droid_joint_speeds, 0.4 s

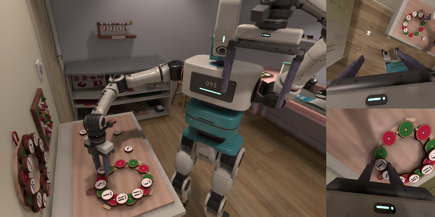R joints 76 43 -84 76 81 -84 -152, 546 -294 69, 0 0 -100, -7 100 0, 48. L joints 160 24 -130 74 -32 107 -144, 395 195 536, 0 0 -100, 0 -100 0, 128. Torso joints 396. Base. Camera 905 262 745, -72 -49 -49, -57 82 4

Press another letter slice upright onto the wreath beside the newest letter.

[-0.03, -0.02, -0.01, -0.03, -0.01, 0.03, -0.06, 0.70, 0.00, 0.00, 0.00, 0.00, 0.00, 0.00, 0.00, 0.00, 0.000, 0.000, 0.000, 0.000]
